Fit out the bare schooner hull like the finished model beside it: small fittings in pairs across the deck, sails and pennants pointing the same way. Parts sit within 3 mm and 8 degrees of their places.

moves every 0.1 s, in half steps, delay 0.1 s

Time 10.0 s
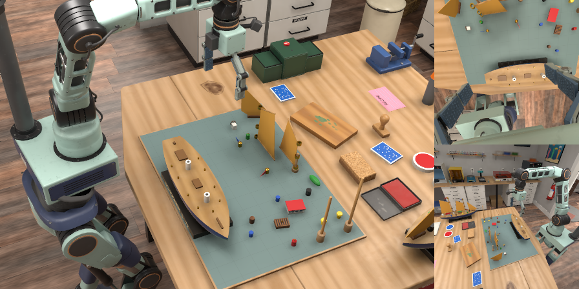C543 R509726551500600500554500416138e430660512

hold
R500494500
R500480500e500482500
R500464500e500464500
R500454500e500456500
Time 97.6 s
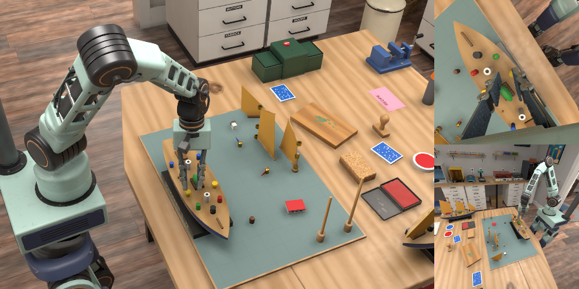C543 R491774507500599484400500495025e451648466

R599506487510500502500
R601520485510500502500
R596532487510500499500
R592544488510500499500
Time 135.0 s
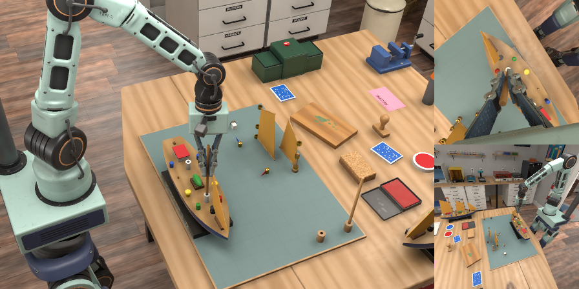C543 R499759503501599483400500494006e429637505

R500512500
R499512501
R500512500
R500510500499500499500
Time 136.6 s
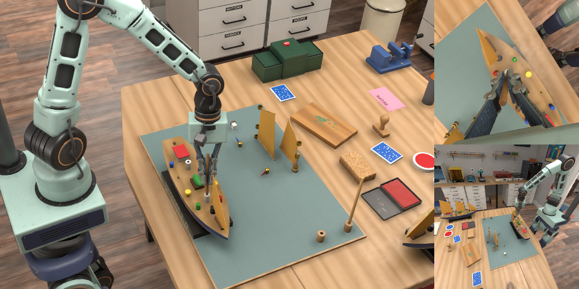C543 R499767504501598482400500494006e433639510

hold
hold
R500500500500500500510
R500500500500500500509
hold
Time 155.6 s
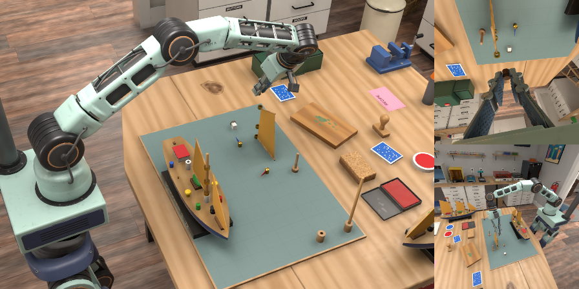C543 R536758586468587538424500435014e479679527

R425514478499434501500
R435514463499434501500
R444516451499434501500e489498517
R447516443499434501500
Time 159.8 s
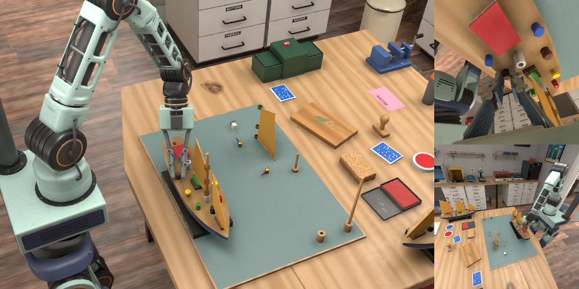C543 R478785526502586449600500505016e445650527

hold
R500492500
R500474500
R504450507
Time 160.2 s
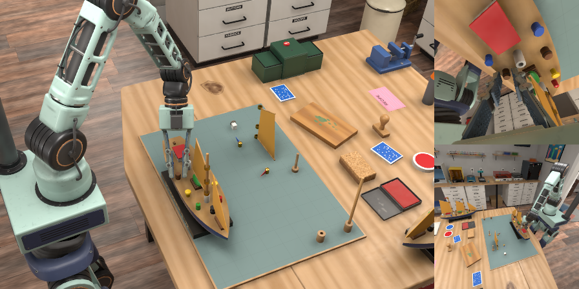C543 R478784526502586449600500505024e444649527

R513426521503496500500
R524422541507494501500
R539440565510492502500
R550468585510490502500
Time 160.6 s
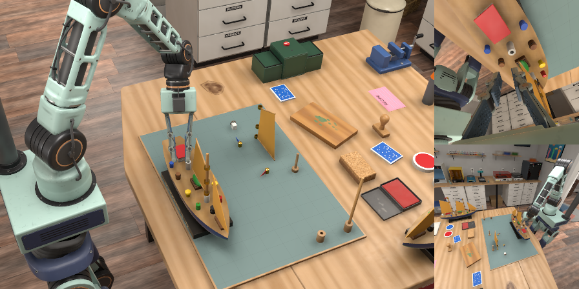C543 R481770531504588452600500508024e439644520

R556492597510488502500
R557508595513488502500
R556516594513488502500
R556520597514486503500
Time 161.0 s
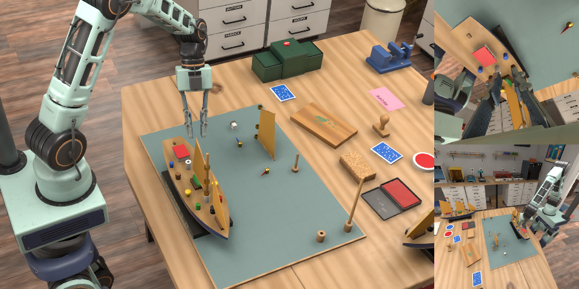C543 R493766551506591460599501516024e444648525

R556520597514486503500
R557520598516488502500
R554522595514488500500
R554526592513488502500
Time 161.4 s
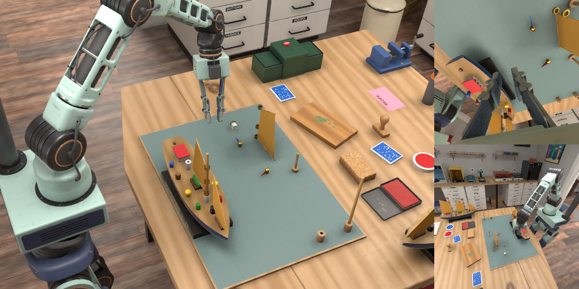C543 R505770572507595470597501525024e454658534

R554534592514488503500
R551548587514488503500
R543566575513490502500
R533578560510492502500
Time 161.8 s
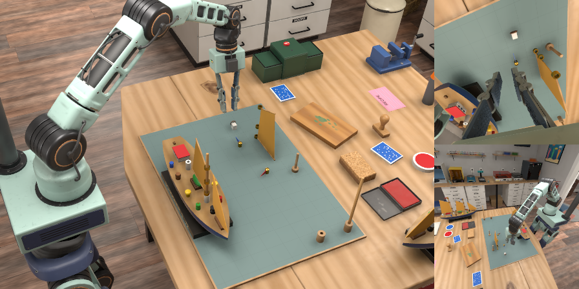C543 R517778591506598479594501534024e463673543

R521578538506494500500
R511568517
R504548507
R501526501
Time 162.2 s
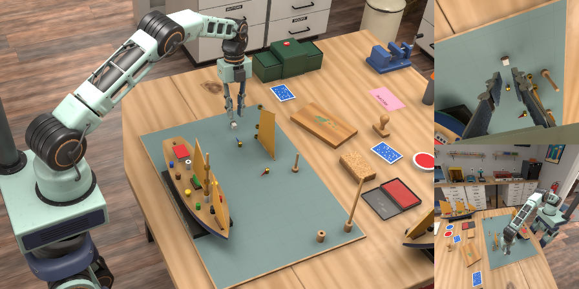C543 R522794600506598483593501538024e469688549

R500512500
hold
hold
hold
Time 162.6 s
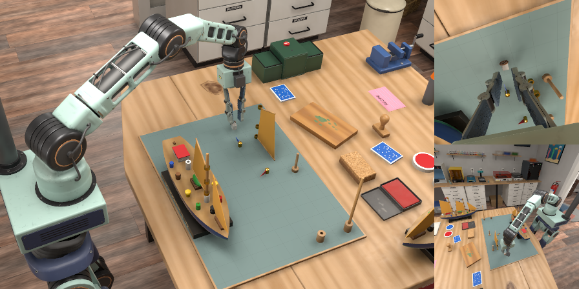C543 R522797601506598483593500538024e469690550

R500518500
R500538500
R500542500501500501500
R500532500
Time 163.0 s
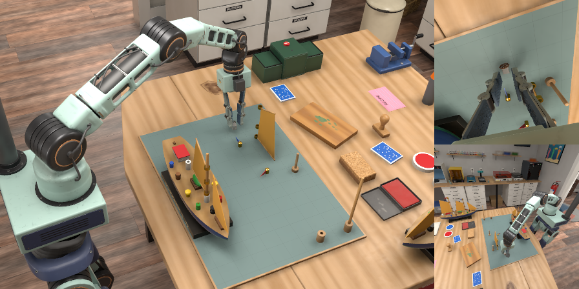C543 R522803601506598483593501538024e470692550

R500516500
R500506500
hold
R500500500500500500477
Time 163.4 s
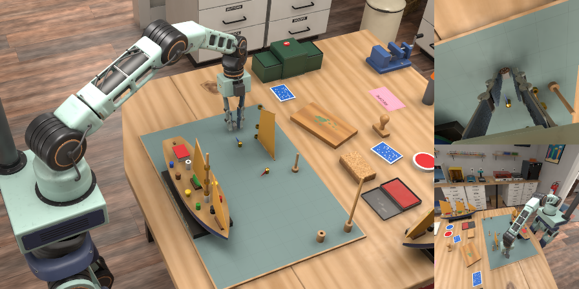C543 R522806601506599484593501538024e471695551

hold
R500500500
hold
hold
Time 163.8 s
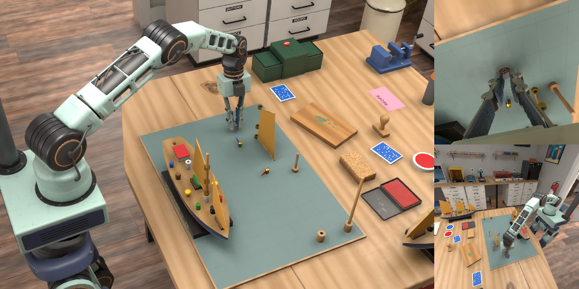C543 R522806601506599484593501538014e471695551

hold
hold
hold
R497480497
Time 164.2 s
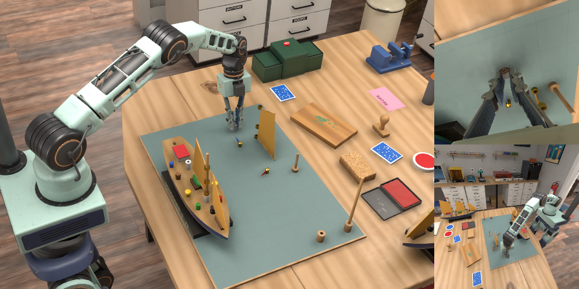C543 R522806601506599484593501538013e471695551

R490458490
R468446473
R444448451
R430454437
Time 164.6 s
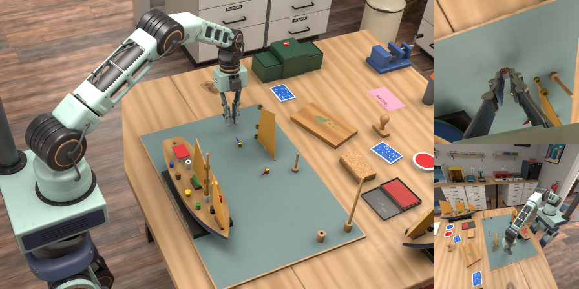C543 R517797597506599484593500538013e468686548

R424464431499498501500
R423470430
R422470431
R420470430
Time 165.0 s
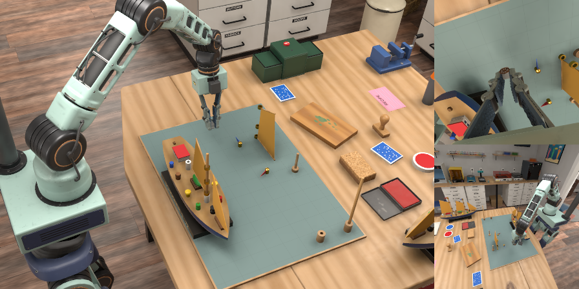C543 R501789582507599485592500539013e459665538

R422470431499498501500
R424470431
R427472434
R438480446
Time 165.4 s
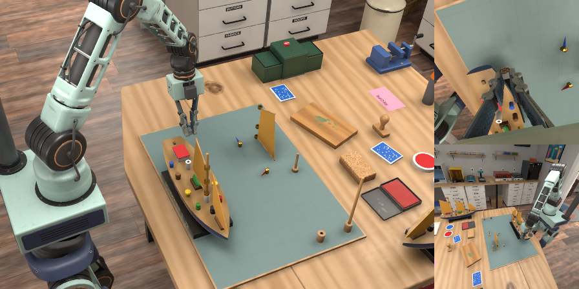C543 R484782567507599485592499539013e448651527

R452488460
R472502477
R489512491499498501500
R499512499
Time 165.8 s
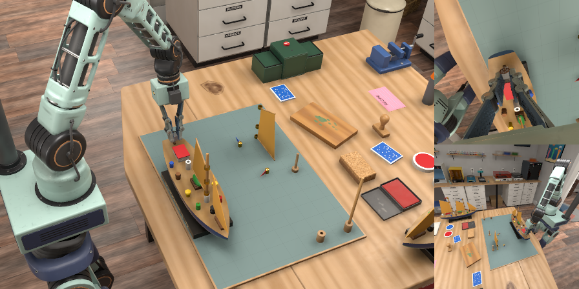C543 R475781559507599484592500540013e440645521

R500504500
hold
hold
R500504500
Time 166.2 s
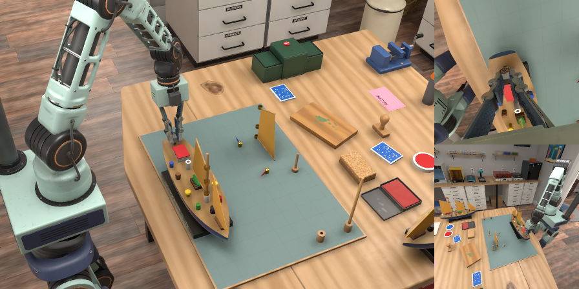C543 R475782559507599484592500540013e441645522

R500510500501502501500
R500512500
R500512500
R499510501
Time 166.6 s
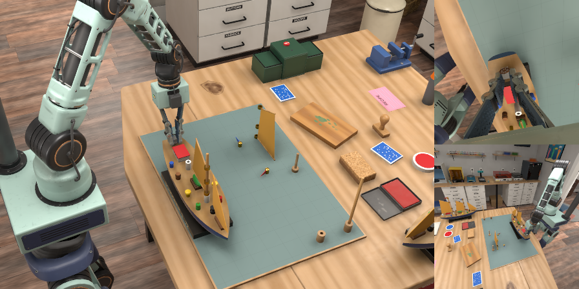C543 R475784559506599485592501539013e442646522

R499510501
R500506500
hold
hold
R500500500
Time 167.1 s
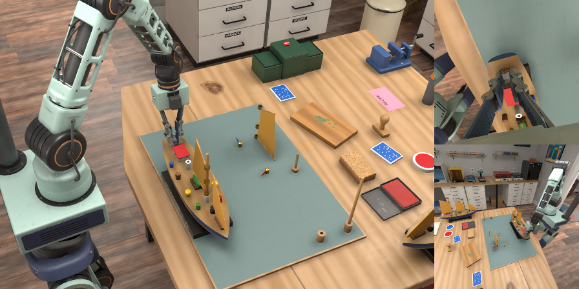C543 R475785559506599485592501540013e443647523

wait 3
R500500500500500500510
R500500500500500500508
hold
hold
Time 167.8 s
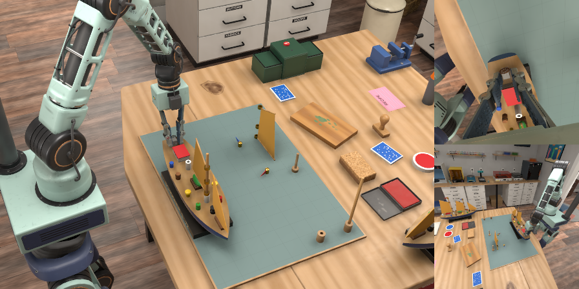C543 R475785559506599485592501540021e443647523

R500494500
R500476500
R508462503503500500500
R527462510507500501500
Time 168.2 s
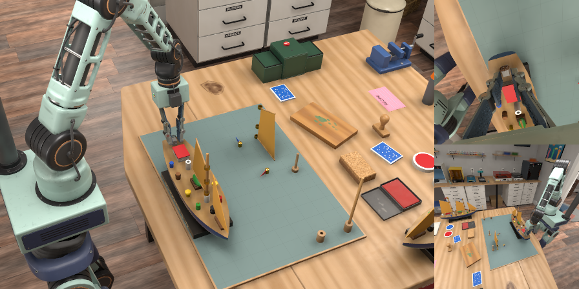C543 R475782559506599485592500540021e441646522

R551476520511500506500
R576500529520500509500
R590522535525502512500
R597530536525502512500
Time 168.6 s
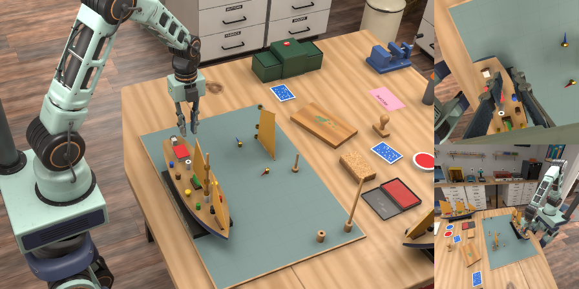C543 R487779564501600496592500539021e446646518

R597530536525500512500
R597530536527502510500
R594532536527502507500
R593536538527502507500
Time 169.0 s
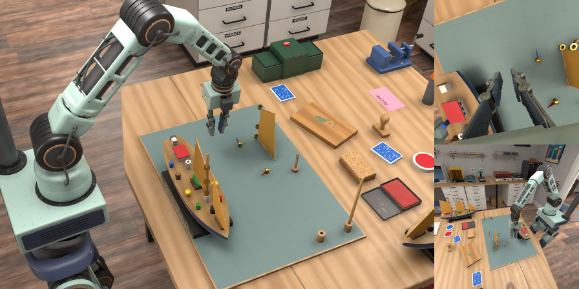C543 R509785572492599515592501538021e465657514

R583538533523500509500
R566544525518500507500
R541544516514502503500
R517534509
